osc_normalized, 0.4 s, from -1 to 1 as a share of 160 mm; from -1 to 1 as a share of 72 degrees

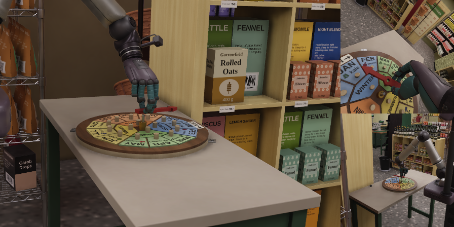R 515 -14 94, 2 0 -100, 15 -99 1, 16, tips 14 27 125, 24 57 126, 6 59 125, -10 43 56, -22 41 51. Base. Camera 15 -1238 437, 41 87 -26, 91 -41 5

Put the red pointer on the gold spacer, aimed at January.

[-0.047, 0.105, -0.023, 0.006, 0.002, -0.056, 0.98, 0.000, 0.000, 0.000, 0.000, 0.000, 0.000, 0.000, 0.000, 0.000, 0.000, 0.000, 0.000, 0.000, 0.000, 0.000, 0.000, 0.000, 0.000]
